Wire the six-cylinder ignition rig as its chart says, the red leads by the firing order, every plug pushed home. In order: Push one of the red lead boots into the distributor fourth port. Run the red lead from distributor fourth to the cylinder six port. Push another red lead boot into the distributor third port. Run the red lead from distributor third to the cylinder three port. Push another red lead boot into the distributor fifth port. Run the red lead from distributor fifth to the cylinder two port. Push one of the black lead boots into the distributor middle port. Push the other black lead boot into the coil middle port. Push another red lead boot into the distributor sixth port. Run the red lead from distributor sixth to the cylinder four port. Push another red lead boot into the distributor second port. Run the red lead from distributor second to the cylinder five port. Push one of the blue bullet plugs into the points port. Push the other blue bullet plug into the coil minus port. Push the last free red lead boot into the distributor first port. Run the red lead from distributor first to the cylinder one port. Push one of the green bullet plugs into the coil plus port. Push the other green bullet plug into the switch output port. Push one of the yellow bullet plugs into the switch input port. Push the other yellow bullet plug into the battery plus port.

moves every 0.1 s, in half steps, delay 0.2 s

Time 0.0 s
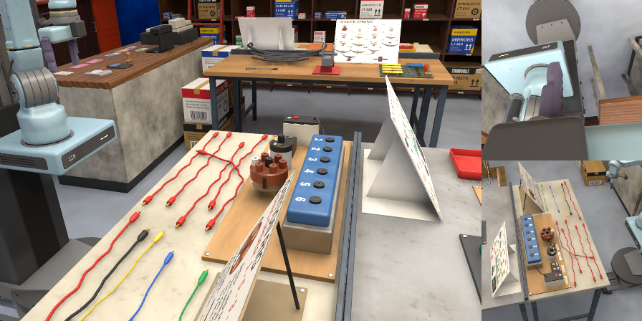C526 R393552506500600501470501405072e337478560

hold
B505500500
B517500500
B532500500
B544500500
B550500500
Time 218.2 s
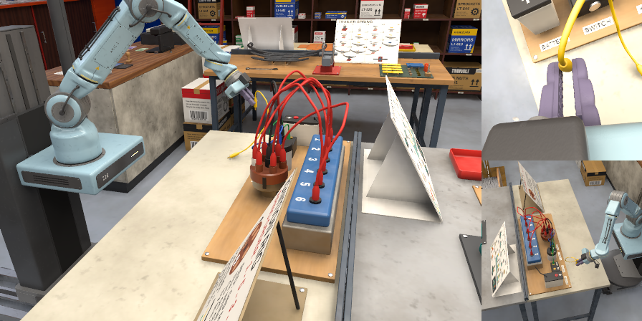C526 R516608581563571468454500411010e432521561

R575526438
R565536452
R552542464e539550481
R538542478498500499500e533544487
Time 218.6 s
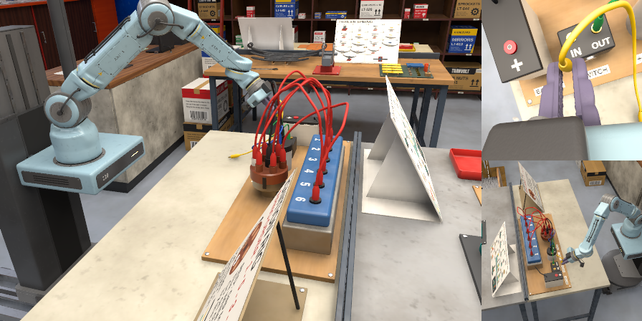C526 R533614568563571468454500411010e440530555

R527540485
R515528493
R508520497
R503508499
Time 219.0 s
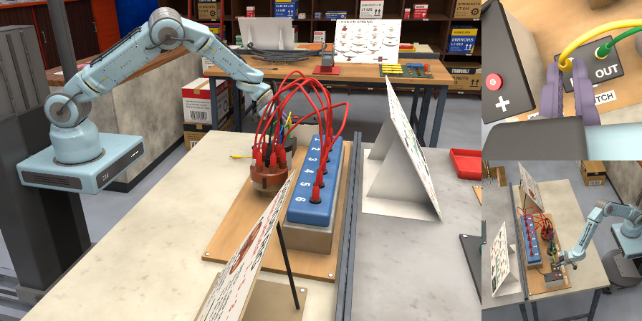C526 R539622564563570467454500411010e446538553

hold
hold
R500500500
hold
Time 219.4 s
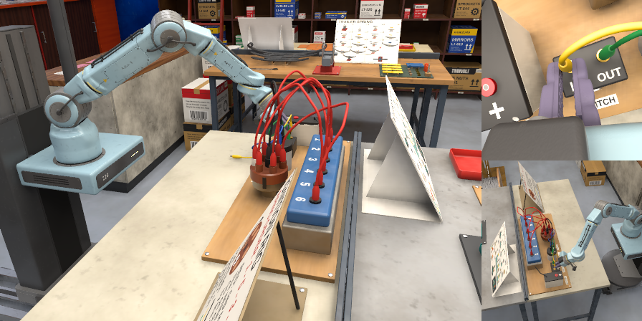C526 R540623564563570467454500411010e447539553

hold
R501506498
R501510496
R501512498
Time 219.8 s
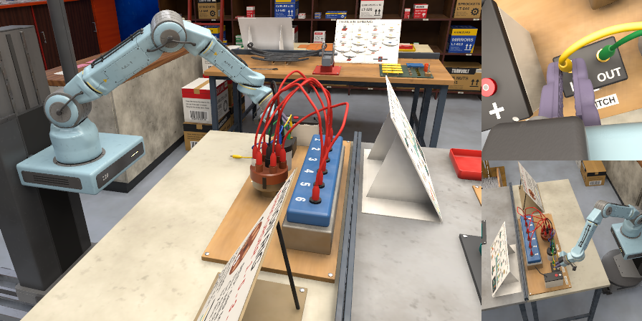C526 R540624564563570467454500411010e447539553

R500510500
R500516500
R500522500
R500526500
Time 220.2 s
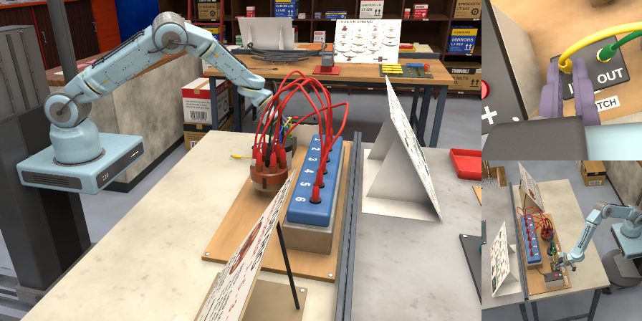C526 R540626564563570467454500411010e448541553

R500528500
R500528500
hold
R500508500
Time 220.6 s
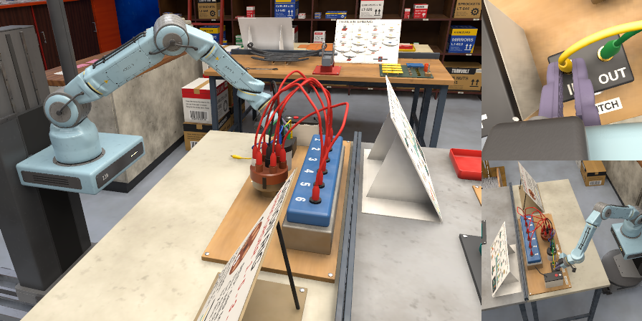C526 R540628564564569467454500411010e449542554

R500496500
R500494500
hold
hold
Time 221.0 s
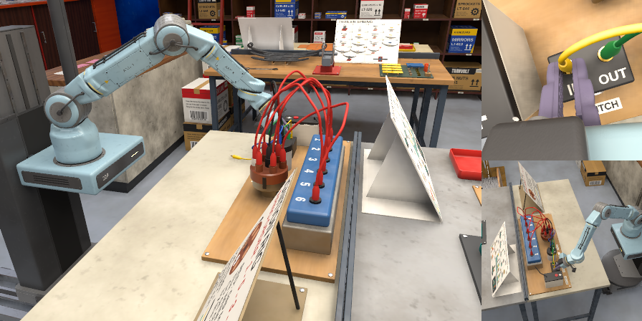C526 R540628564563570467454500411010e449542554

R500494500500500500510
R500494500500500500508
hold
hold
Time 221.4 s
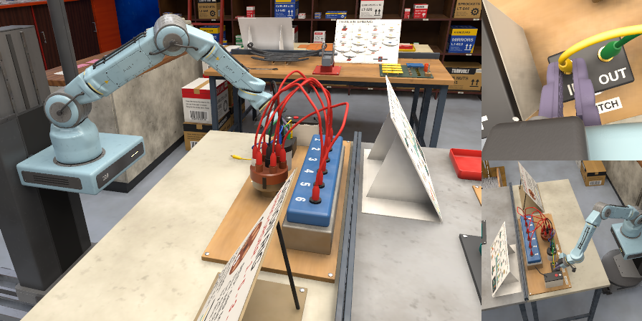C526 R540627564563570468454500411017e448541553

hold
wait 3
R498502499
hold
hold
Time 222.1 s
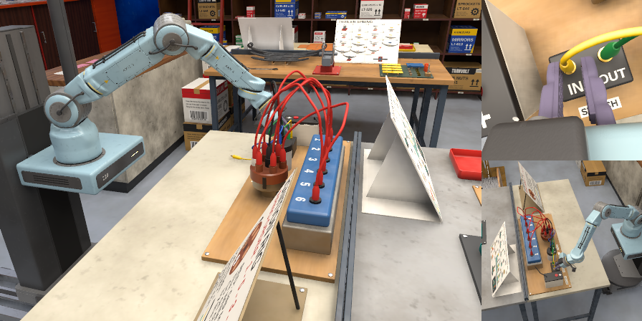C526 R540627564563570467454500411018e448541554

R499498502
R496494505
R484482513
R473470520502500501500
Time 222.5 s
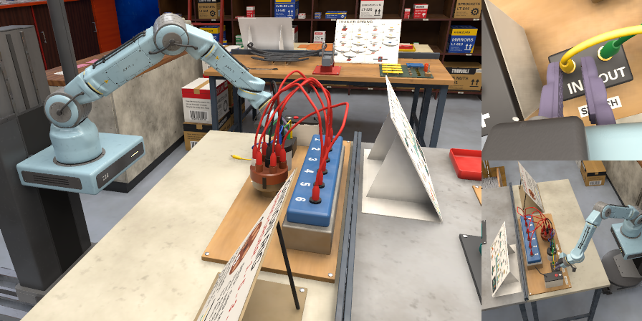C526 R539627564563570467454500411018e448541554

R459458525505500508500
R447448527508498518500
R438446524514498531500
R430448516521498542500e467462447
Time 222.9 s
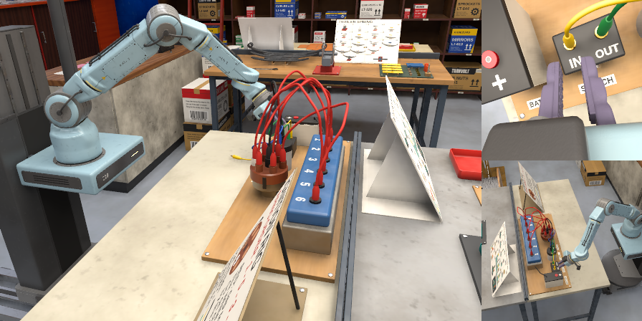C526 R531618569559575470455500411018e442532553

R426452504523496547500e471472436
R422458496525496552506e475482435
R426480491527496553500e488500440
R433504485525496552509e504516444
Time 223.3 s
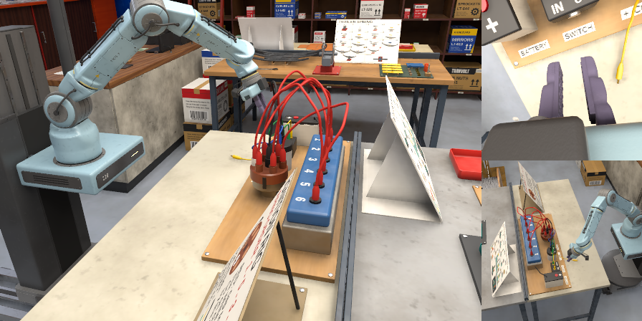C526 R515607571530594485456500410019e435525542

R442536478524496554500
R452562473525496552504
R458574469525496552500
R459576472523496553500
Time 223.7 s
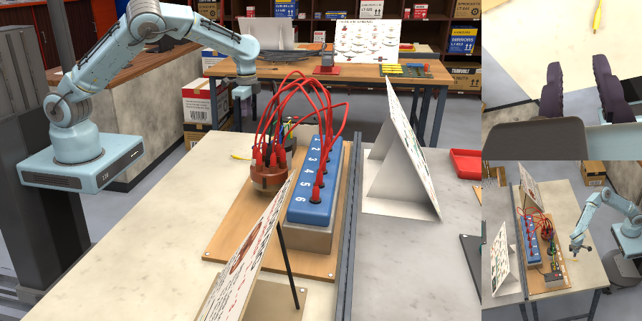C526 R502613567493600503459500409032e438532530

R465576478521496551500
R473574486520496548500
R483568489516498538500e541592488
R493558497512498526500
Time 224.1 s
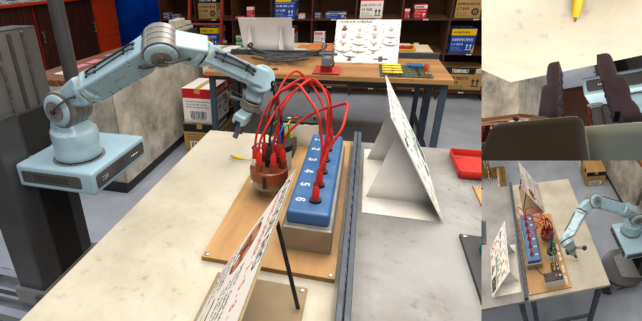C526 R494630562456588519462500408032e448550524

R496540500506500513500
R499524502500500504500
R500510500
R501504498
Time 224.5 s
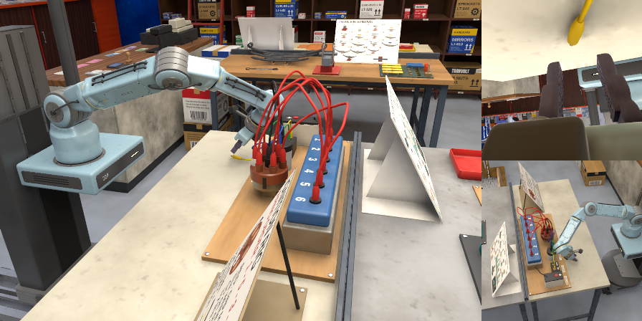C526 R493639562445581523462500407032e453561524

R501500498500500500500
hold
R498502499500500500493
R498510495500500496500
R497518490497500492500
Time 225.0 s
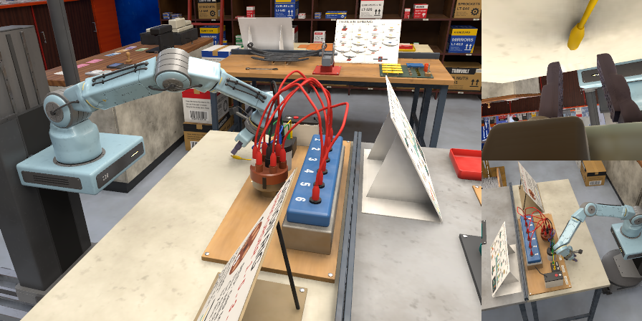C526 R493639561445580523462500407032e453562524

R497522492497498492500
R497522497
R499518497
R501510498
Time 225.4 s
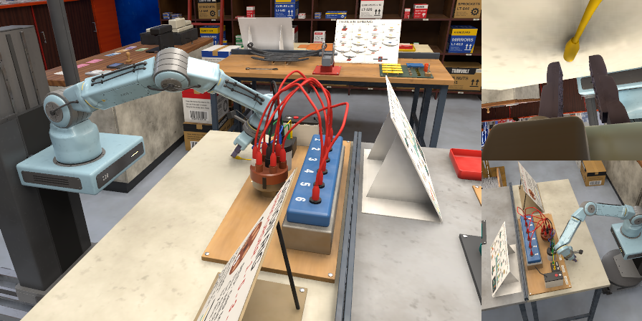C526 R492643560449583521463500407025e452562522

hold
hold
R500500500498500499475
hold
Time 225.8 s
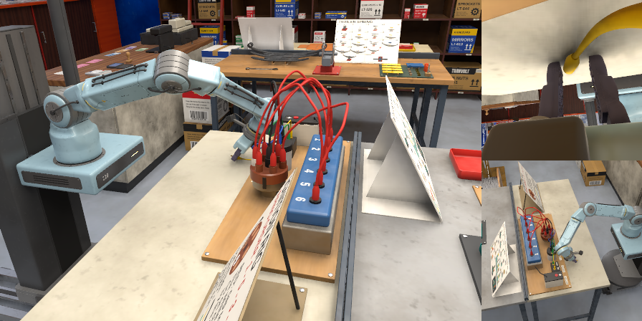C526 R493645560449583521463500407025e453563522

hold
hold
hold
hold
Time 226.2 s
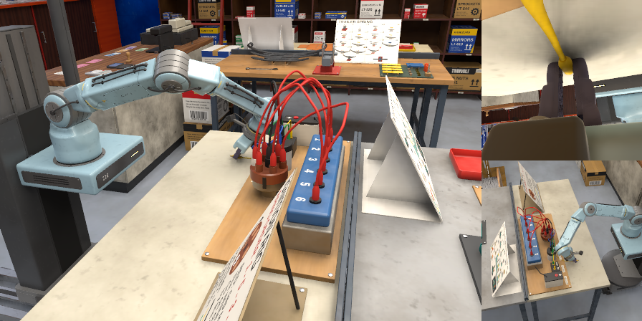C526 R493645560449584520463500407010e453562522

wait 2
R500490500501500498500
R502478501498500495500
R506458502493498485500
R512440509491494473500
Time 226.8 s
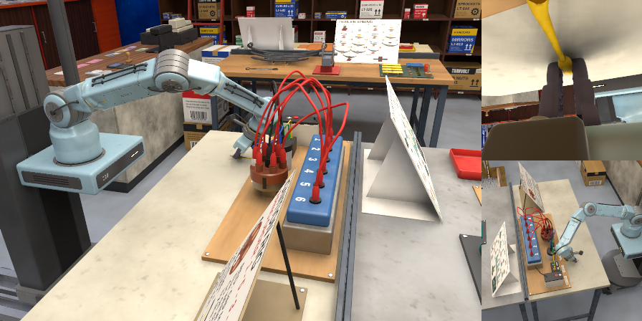C526 R493644560450584520463500407010e452560522

R522428521487492461500e466418515
R534426534483492453500e464418527
R541424545482492451500e466422539
R545424551483492449500
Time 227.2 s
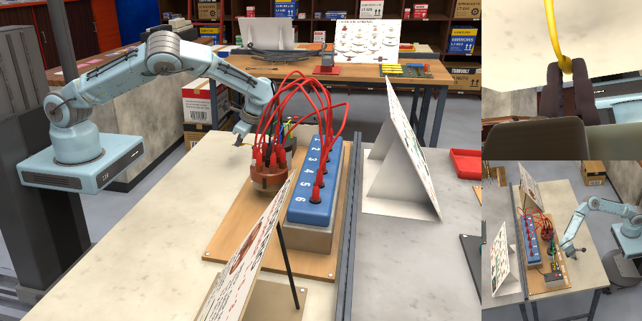C526 R496631563470595511467500406010e445544526

R549428553485492449500
R554430550487492450500
R564434546487492448500
R575444539487490448500
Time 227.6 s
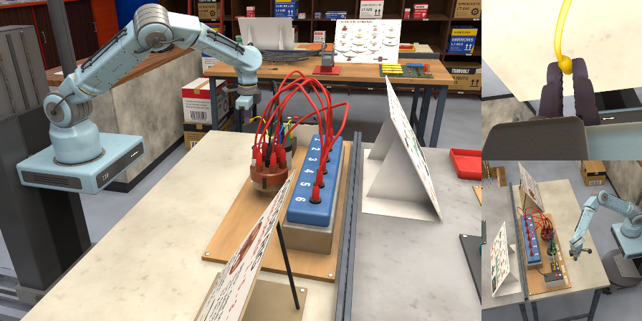C526 R507615574507600498473500404010e438530537

R586456532487490448500
R593466526487492448500e507502543
R592482517488492446500e513512539
R583502508492492448500
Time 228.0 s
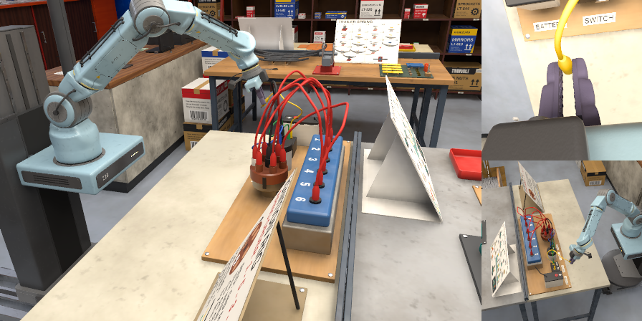C526 R524603582545589491480500402010e437526547

R566516501494494455500
R550526498495494462500
R538534495496494471500e520524527
R530536494496498482500
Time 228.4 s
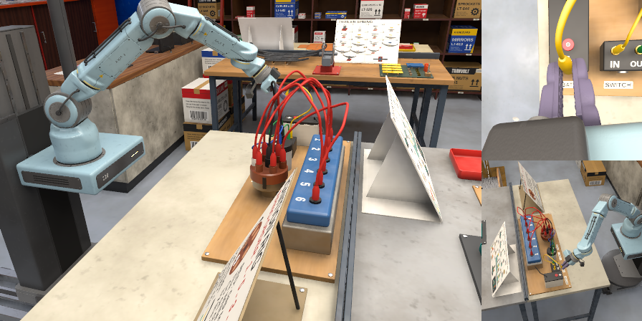C526 R540604584574566489485500401010e441530555

R520532497497500490500
R512524496500500496500
R506514496
hold
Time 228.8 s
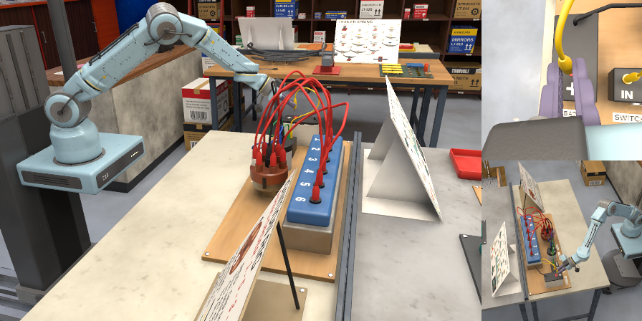C526 R546611583582557490488500401010e445536557

hold
hold
hold
hold
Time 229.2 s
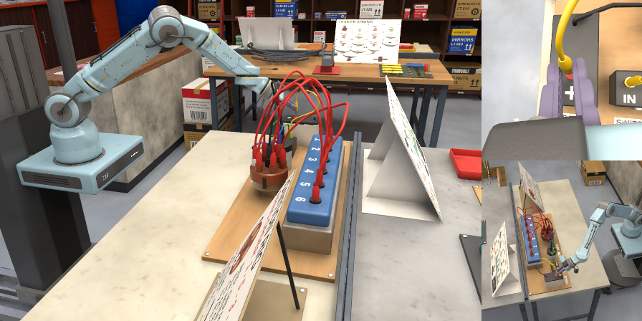C526 R547612583582556490488500401010e445536557

R501506498
R501512496
R501514496
R500512500
R500516500
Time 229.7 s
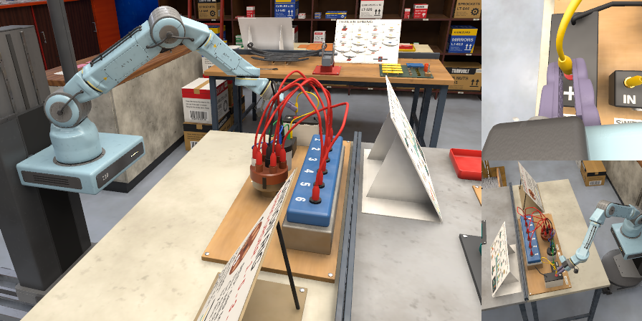C526 R547613583582556490488500401010e446537557

R500520500
R500526500
R500530500
R500530500
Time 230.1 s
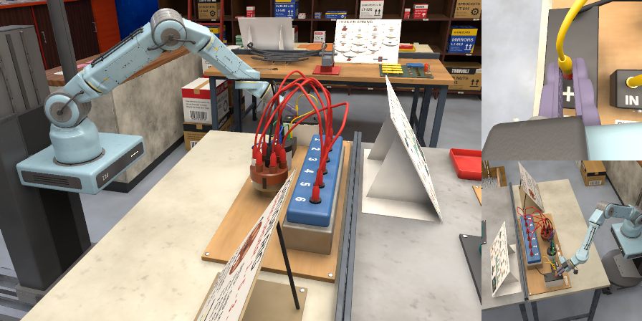C526 R547616583582556490487500401010e447539557

hold
R500510500
R500498500
R500496500
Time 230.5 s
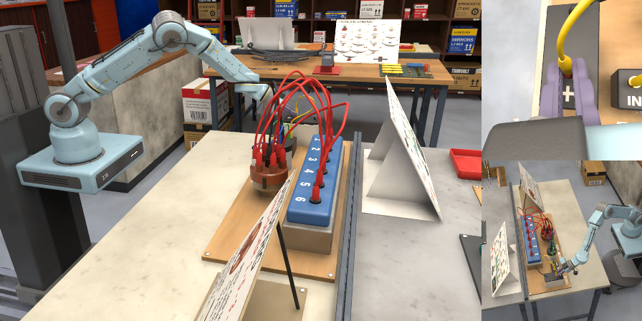C526 R547617583583555489487500401010e447540556

hold
hold
R500496500500500500510
R500496500500500500508
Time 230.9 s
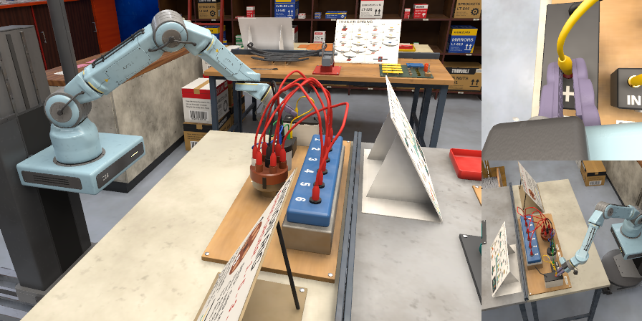C526 R547617583582557490487500401010e447539556

R498498499
hold
hold
hold
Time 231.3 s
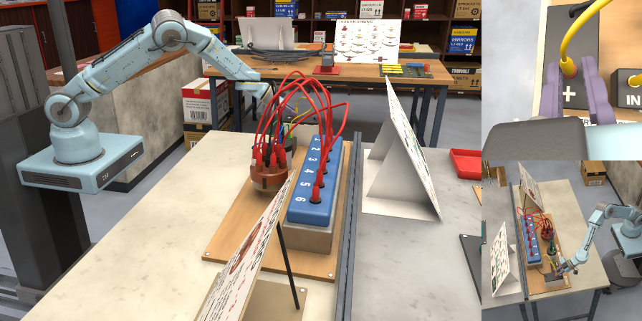C526 R547617583582557490487500401018e447539556

R499498502
R496496505
R485486507
R473476509
R459460508499500502500
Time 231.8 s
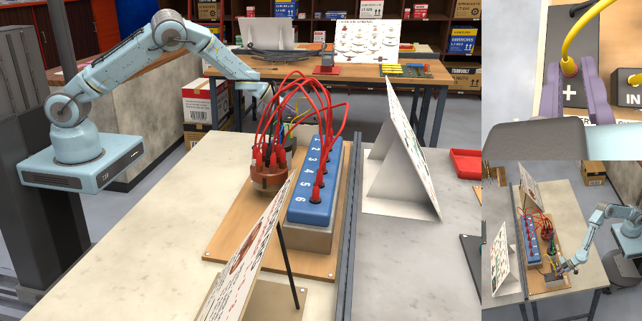C526 R546616583582557490487500401018e446537557

R443450509500502506500
R429444514502502511500
R417448522504502518509
R408458529504504523500
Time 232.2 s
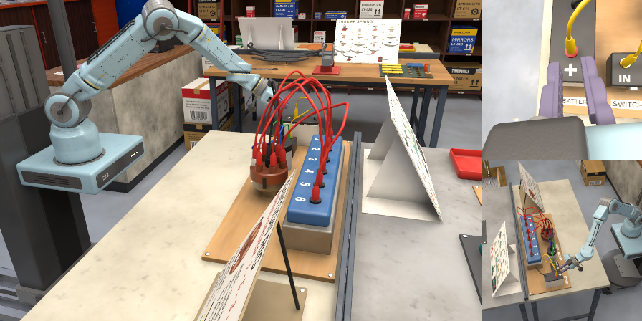C526 R535606585580559489487500401018e436525557

R405468537504504523535
R401472542503504525500
R400474544503504525538
R402476544504504523500
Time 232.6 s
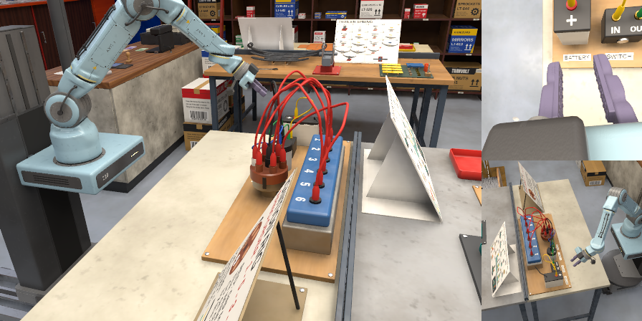C526 R515597592570571489484501401039e423513559

R412480540503504520500
R433484530503502516500
R455490522502502511500
R479496511
